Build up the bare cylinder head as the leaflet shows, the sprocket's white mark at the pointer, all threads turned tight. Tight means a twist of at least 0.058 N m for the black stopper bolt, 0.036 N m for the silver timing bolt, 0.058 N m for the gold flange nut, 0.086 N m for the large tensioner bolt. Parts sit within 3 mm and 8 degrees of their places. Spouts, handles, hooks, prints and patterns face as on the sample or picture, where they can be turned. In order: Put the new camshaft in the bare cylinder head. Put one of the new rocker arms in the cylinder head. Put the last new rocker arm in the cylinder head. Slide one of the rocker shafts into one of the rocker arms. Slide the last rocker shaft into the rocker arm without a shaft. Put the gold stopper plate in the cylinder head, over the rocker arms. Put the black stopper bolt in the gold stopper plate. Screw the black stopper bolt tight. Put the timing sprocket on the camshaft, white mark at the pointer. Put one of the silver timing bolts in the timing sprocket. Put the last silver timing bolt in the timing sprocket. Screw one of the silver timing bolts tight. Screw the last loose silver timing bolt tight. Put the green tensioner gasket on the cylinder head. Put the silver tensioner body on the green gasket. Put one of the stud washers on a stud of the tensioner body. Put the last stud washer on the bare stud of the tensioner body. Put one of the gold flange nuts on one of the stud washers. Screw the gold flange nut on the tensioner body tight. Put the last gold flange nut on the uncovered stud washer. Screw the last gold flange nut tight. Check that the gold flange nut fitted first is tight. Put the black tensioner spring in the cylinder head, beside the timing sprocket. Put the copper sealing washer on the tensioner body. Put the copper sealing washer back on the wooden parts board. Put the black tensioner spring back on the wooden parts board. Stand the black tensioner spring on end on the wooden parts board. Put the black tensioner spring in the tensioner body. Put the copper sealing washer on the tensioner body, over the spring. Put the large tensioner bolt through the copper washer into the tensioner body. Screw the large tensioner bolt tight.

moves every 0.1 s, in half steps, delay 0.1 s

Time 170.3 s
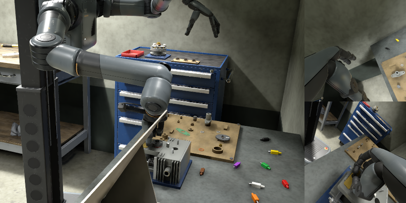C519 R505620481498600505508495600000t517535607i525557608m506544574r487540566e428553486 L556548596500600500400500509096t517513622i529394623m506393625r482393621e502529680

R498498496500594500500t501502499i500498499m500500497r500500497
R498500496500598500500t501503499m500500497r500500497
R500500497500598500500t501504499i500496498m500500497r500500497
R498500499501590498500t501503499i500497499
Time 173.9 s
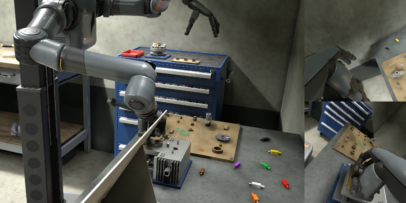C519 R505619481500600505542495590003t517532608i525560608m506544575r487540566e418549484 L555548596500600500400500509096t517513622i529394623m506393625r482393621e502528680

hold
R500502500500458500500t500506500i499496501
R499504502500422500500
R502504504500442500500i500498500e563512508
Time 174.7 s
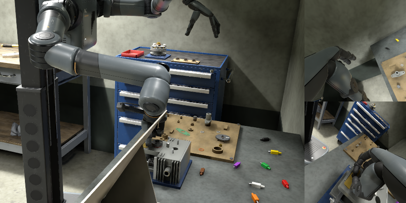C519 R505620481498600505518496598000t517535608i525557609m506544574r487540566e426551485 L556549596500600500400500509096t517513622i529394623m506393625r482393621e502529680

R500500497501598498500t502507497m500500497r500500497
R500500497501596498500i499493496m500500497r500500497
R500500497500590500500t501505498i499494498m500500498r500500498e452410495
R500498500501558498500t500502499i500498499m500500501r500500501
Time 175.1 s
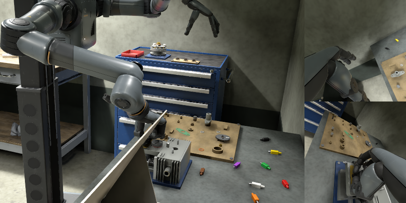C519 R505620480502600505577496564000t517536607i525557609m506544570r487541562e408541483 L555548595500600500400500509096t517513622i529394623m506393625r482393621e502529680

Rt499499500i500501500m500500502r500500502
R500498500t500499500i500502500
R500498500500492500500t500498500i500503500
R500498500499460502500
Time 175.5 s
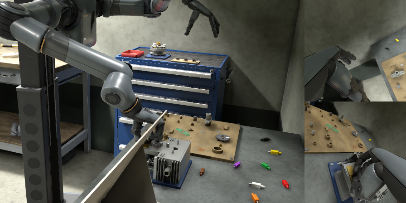C519 R505620480504600504591495542000t516535607i525558609m506544571r487541563e405532483 L555548595500600500400500509096t517513622i529394623m506393625r482393621e502529680

R502498501499428502500m500500501r500500501
R502500504500412500500t501499500m500500502r500500502e561574504
R502500504500406500500t501503500i500497500m500500503r500500503
R500500503500402500500t501505500i500495500
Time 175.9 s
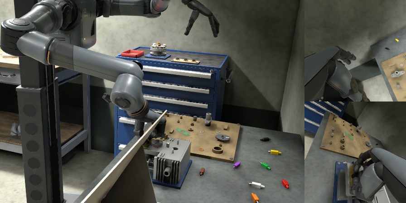C519 R505620480501600505564495577002t516533607i525560609m506544572r487541564e412545483 L555548595500600500400500509096t517513622i529394623m506393625r482393621e502529680

R499502504499404502500
R499502502499438502500t500499500i500499500
R500502500500484503500t501502498i500497498m500500499r500500499
R498502499500538503500t501505497i500495497m500500497r500500497e466488493
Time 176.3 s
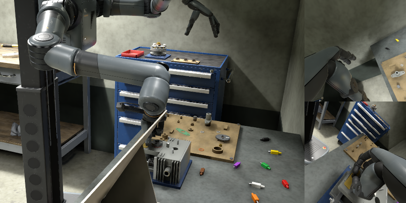C519 R505620481499600505508495600000t517535608i525557609m506544575r487541566e428553486 L555548596500600500400500509096t517513622i529394623m506393625r482393621e502528680

R498502496500576500500t501506497i500495497
R498500496500594500500t501505498i500496498m500500497r500500497e410454485
R498500496500596500500t501506498i499495497m500500497r500500497
R498500496500598500500t502506497i500494496m500500497
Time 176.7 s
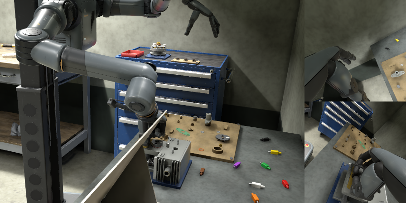C519 R505620480500600505550495587000t517536607i525557609m506544571r487541563e417548484 L555548595500600500400500509096t517513622i529394623m506393625r482393621e502529680

R500500497500592500500t501505498i499495497e447406495
R500500500501558498500t500502499i500498499m500500501r500500501
Rt500499500i500501500m500500502
R502498501t500498500
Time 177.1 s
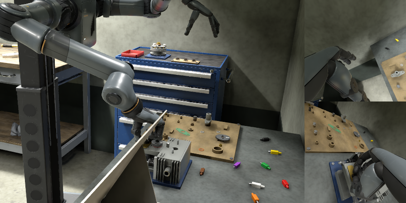C519 R505620480503600504590495543000t516536607i525557609m506544569r487541561e406532482 L555548596500600500400500509096t517513622i529394623m506393625r482393621e502529680

R500498500500492500500t500498500i500503500
R500498500499460502500
R502498501497426500500m500500501r500500501
R502500504500410500500t501499500m500500502r500500503e561574504
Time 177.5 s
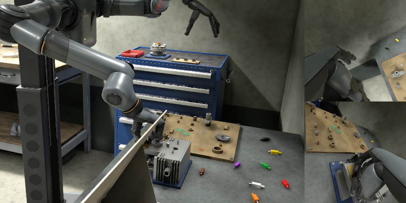C519 R505620480502600505585496552002t516533607i525560609m506544571r487541562e406536483 L555548595500600500400500509096t517513622i529394623m506393625r482393621e502529680

R500500503500406500500t501503500i500498500m500499504r500500504
R500500503500402500500t501505500i500495500
R500502503499406502500m500500502
R500502503499440502500t500499500i500500499
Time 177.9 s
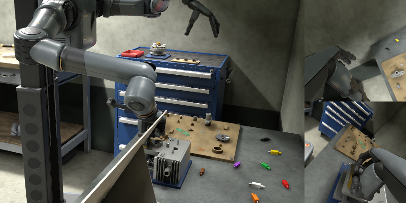C519 R505620480500600505533495594000t517535607i525558609m506543574r487541566e421550484 L555548595500600500400500509096t517513622i529394623m506393625r482393621e502529680

R499502502500484503500t501502499i500498498m500500499
R497502498500536503500t501503498i500498498m500500497r500500498
R498502496500576500500r500500497e427468485
R497502498498594499500i500497499m500500497
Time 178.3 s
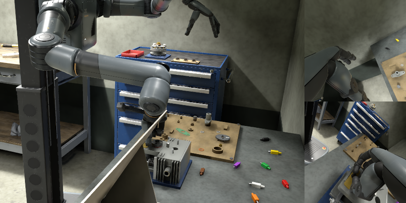C519 R505620481498600506518495598000t517535607i525557608m506544574r487541566e426553485 L556549596500600500400500509096t517513622i529394623m506393625r482393621e502529680

R497502498500598500500t501504498m500500497r500500497
R498502496500598500500i500496499m500500497r500500497
R500502497500592500500r500500498e452408495
R500502500501556498500t500501500i500499500m500500501r500500501
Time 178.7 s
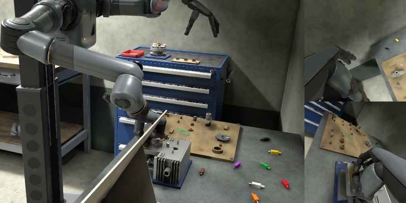C519 R505620480502600505577496563000t517536606i525558608m506544570r487541562e408541483 L555548596500600500400500509096t517513622i529394623m506393625r482393621e502529680

R502500501t500499501i500501500m500500502r500500502
R502500501t500498500i500502500
R500498500500494500500t500498500
R500498500500462500500
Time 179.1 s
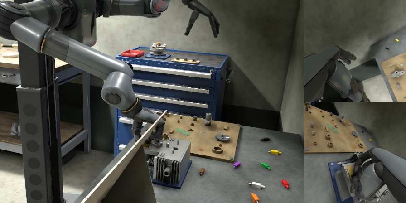C519 R505620480503600505590495543000t517535607i525558608m506544571r487541563e406532483 L555548595500600500400500509096t517513622i529394623m506393625r482393621e502529680

R502498501498428499500i500501500m500500501r500500501
R502500504500410500500t500499500m500500502r500500502e561574504
R502500501500414500500t500499501m500500503r500500503
R502498501500444500500i500501501
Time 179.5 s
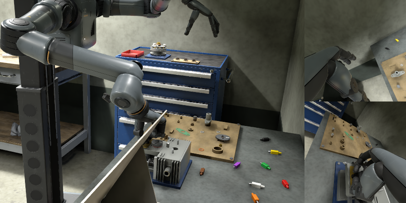C519 R505620480502600505564495577001t517534607i525559608m506544572r487541564e412545483 L555548595500600500400500509096t517513622i529394623m506393625r482393621e502529680

R500500503499478502500t501499501m500500502
R497498500499496502500
hold
R498500499500494500500t500503500i500497500
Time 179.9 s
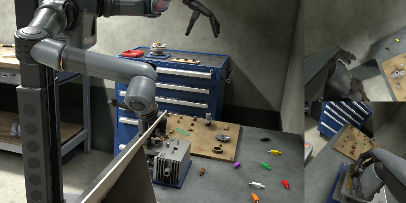C519 R505619481500600505543495590003t517532608i525560609m506544575r487541566e419549484 L555548596500600500400500509096t517513622i529394623m506393625r482393621e502529680

R500504500500458500500t500505500i500495500
R499504502500426500500t500505500i500495500
R500500503500444500500t500504500i500500499
R500502503499484502500t500500499i500498498
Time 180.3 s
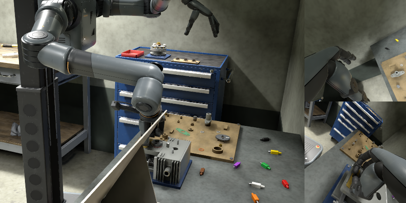C519 R504620481499600506516495599000t517536608i525557610m506544575r487541566e426552485 L555548595500600500400500509096t517513622i529394623m506393625r482393621e502529680

R498502499499536502500t501503497i500495497m500500498r500500498
R498500499500576500500t501506496i499492496m500500497r500500497e430466485
R497500498500594500500m500500497
R498500496500598500500m500500497r500500497
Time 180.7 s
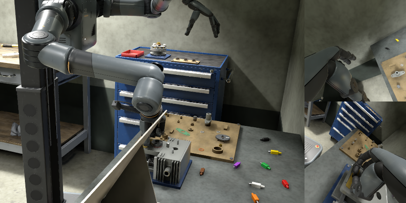C519 R505620481499600505534495594000t517536607i525557609m506544573r487541564e421550484 L555548596500600500400500509096t517513622i529394623m506393625r482393621e502529680

R498500496500598500500m500500497r500500497
R498500496500592497500t502505498i500494497r500500498
R500498497500556497500t501502499i500498499m500500501r500500501
R501498498501520498500t500499500i500501500m500500502r500500502
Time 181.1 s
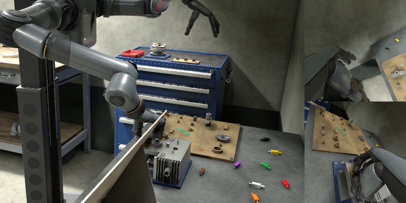C519 R504620480502600504587496550000t516536607i525557609m506544569r487541561e406535483 L555548596500600500400500509096t517513622i529394623m506393625r482393621e502529680

R501498498t500498500
R501498498500492500500t500498500i500502500
R500498500499460502500t500498500i500502500e514542500
R500498503500428500500
